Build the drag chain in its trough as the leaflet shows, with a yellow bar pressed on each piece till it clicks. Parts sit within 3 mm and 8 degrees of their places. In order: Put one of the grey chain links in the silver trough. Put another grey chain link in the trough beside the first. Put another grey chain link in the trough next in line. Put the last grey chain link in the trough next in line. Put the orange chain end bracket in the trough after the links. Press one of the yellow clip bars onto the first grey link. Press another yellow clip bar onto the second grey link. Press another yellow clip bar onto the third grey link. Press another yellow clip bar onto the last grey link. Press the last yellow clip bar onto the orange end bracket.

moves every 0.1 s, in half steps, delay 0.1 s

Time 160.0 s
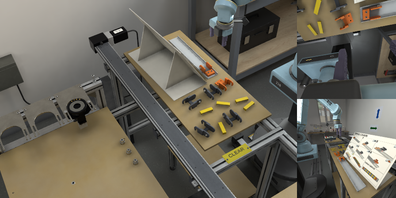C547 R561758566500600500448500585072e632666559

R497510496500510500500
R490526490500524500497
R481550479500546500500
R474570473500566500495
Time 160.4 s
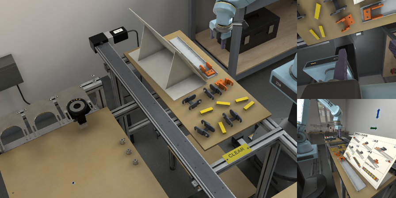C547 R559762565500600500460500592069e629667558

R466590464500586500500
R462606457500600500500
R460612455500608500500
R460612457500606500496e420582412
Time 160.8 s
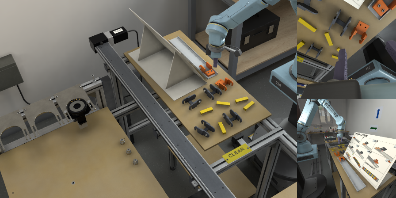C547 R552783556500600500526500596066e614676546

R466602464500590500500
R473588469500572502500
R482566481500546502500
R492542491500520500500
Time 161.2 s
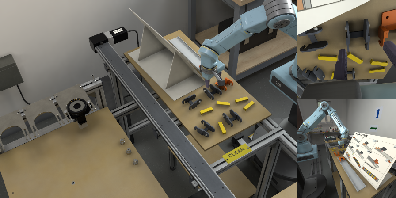C547 R545805548500600500579500561062e598695528

R498522498498508500500
hold
R500500500500500500500
hold
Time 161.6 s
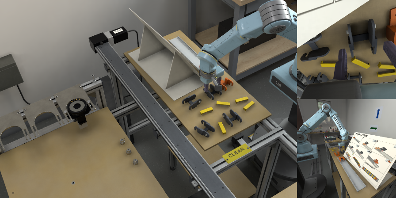C547 R545808548500600500582500558062e596697527

R500500500
hold
hold
R502516502
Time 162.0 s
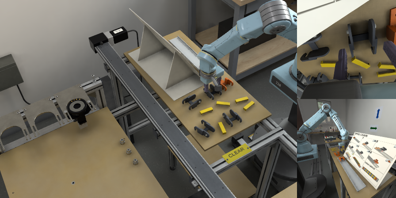C547 R545808548500600500582500558062e596697527

R504532501
R504534501
R504524501500498500460
R503514504500498500460
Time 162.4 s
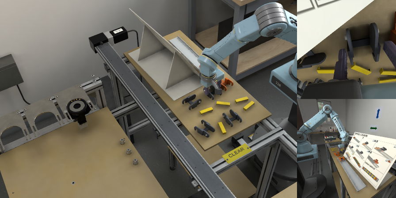C547 R546814548500600500581500558062e593700527

R503506504500500500460
R502500502500500500460
R502500500500500500490
R500500500500500500490
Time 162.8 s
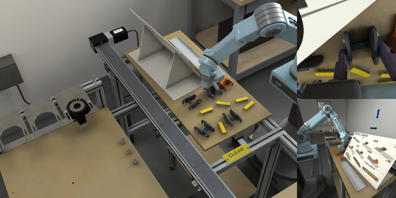C547 R546815549500600500581500558050e593701528

R500500500500500500490
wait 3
R500484500
R502466502
R508448507500502500500
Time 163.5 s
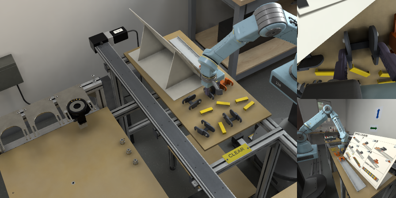C547 R546812549500600500581500558050e595698528

R512442518500504502500
R522450545498508502500
R526464574498512502500
R507480603498510502500
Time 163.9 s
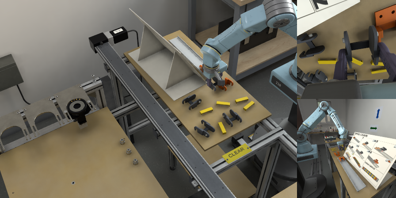C547 R550801556499600499584501555050e600690534

R486492619496506503500
R465498624496504503500
R454502620499502504500
R455508606499500504500
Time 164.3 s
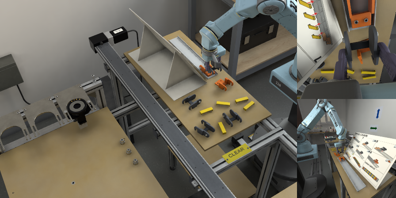C547 R547800578497600497586504551050e594690547

R466512591499500504500e461528557
R480516559
R491520526
R498514509
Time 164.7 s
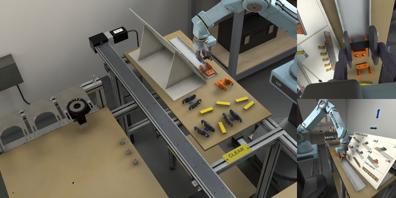C547 R539802597494600497586507551050e586696560

R498504502
hold
hold
R498506498498500500500
R495512497498502502500
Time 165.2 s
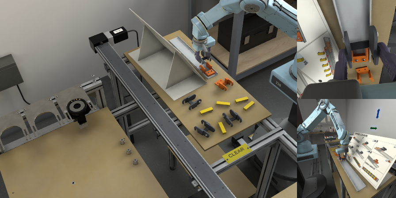C547 R538804599494600497586507551050e585697561

R493514497
R495512497500500498500
R498514498503500495500
R500516498505500493500
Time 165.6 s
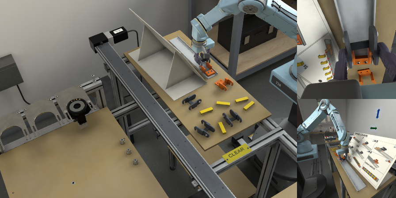C547 R537806598494600496586507550050e583699561

R500520498503500493500
R500526500503500495500
R500524500
R500520500502500498500
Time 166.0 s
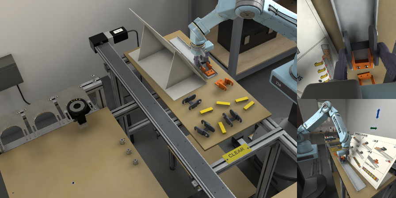C547 R537812598499600499586502550050e580704559

R500512500
R500504500
hold
hold
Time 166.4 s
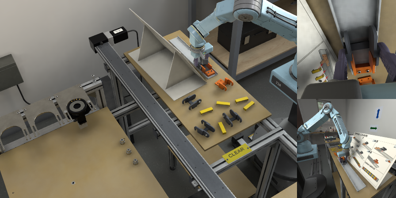C547 R537813598500600500586500550050e579705558

R500504500505500503500
R500504500509500506500
R500504500508500507500
hold
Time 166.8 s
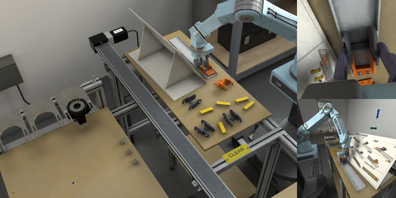C547 R537814598497600505586500550050e579705556

R500502500500500500500
hold
hold
R500502500500500500510
hold
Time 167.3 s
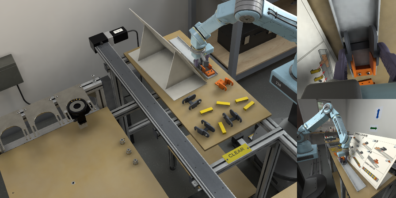C547 R537814598496600506586500550050e579704556

hold
hold
R500496500
R497484496
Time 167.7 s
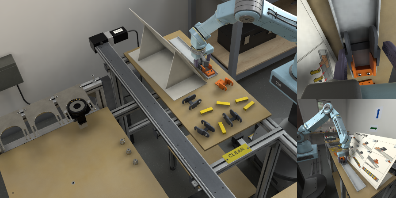C547 R537814598497600506586500550061e579705556

R495472495
R499464494500498500500
R509462492500496500500
R529468473500486500500
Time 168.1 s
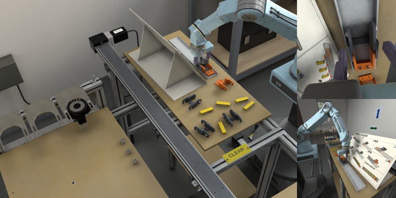C547 R537808597496600506586500551061e583700554

R547478451500474498503
R560486426499462496500
R568490404499452496500
R561494389499444496500
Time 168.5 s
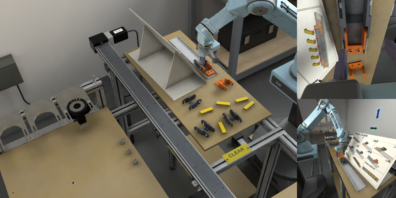C547 R548803584497600504572499569064e594689549

R545498384499440496504
R524500379499434496500
R504500374499426496500e526498450
R477500378499420496500
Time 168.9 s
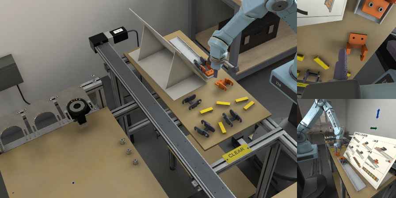C547 R556802559498600503531498595068e603685540

R454502387499418496503
R431502406497416496500
R421506425497420496500
R422512451498436498500
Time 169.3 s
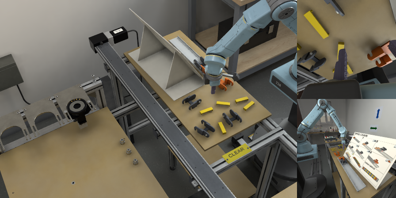C547 R548803538499600501477499597071e600689535

R435516471498452500500
R459520488498470500500
R481520496498486500500
R494512499
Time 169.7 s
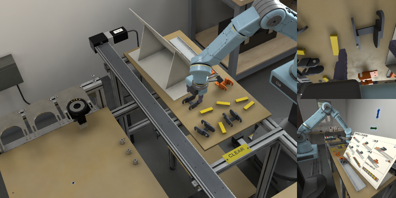C547 R534807529500600500441500581071e591698536

hold
R500500502
hold
R500504502
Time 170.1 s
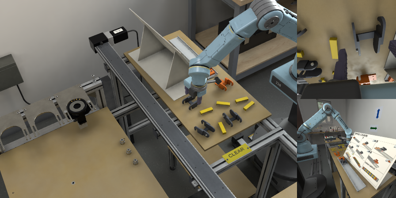C547 R534807529500600500440500580071e590698536

R500518500
R500534500502502500500
R500536500
R500526500
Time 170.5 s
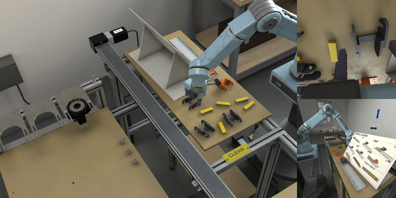C547 R534811529500600500441500581071e589701535

R500514502
hold
hold
R500498500500500500460
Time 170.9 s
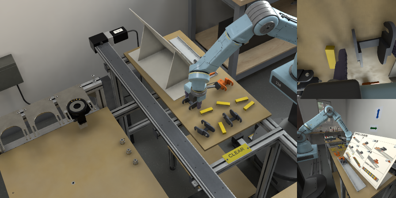C547 R534815530500600501441500581071e587703535

R500500500500500500460
R500500500500500500460
R500500500500500500460
R500500500500500500460
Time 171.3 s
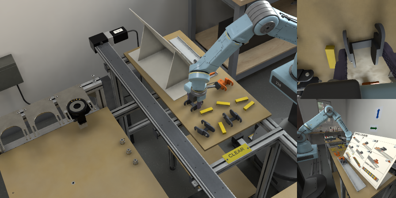C547 R534815530500600501441499581051e587703535

R500500500498500500490
R500500500500500500490
R500500500500500500490
hold
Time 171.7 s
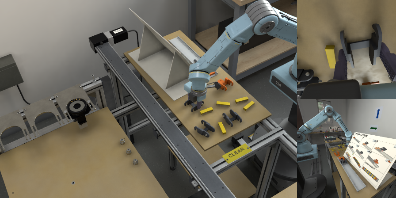C547 R534815530500600500441500581050e587703535

R500500500
hold
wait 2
R500484500
R502468500
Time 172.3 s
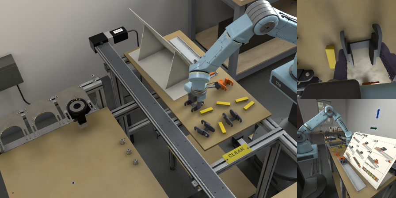C547 R534815529500600500441500581050e587703535

R509456502
R518456507500498500500
R549460518500494500500
R580470532500490502500
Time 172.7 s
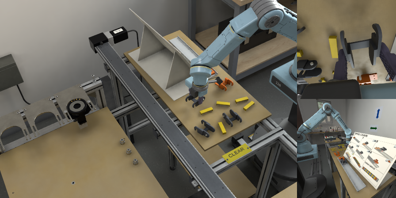C547 R536807530500600500441500580050e592697536

R600478549500482502500
R604486566500474500500
R589494586498466500500
R568498600498456502500
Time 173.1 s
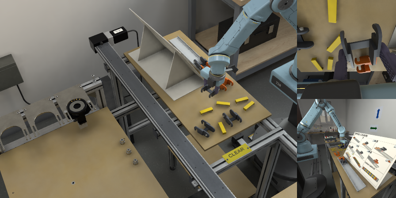C547 R555802541498600500431499572050e603684545

R537500607500450502500
R511500610500446502500
R488500617500442502500e493500591
R470500619501440504500
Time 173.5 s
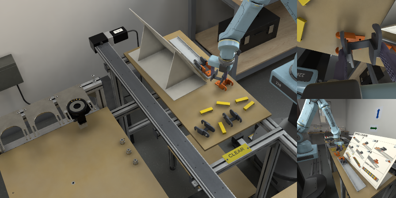C547 R564801563497600499409498542050e605679565

R455500618501438504500
R449500617501438504500
R446500615503440505500
R446502611503442505500
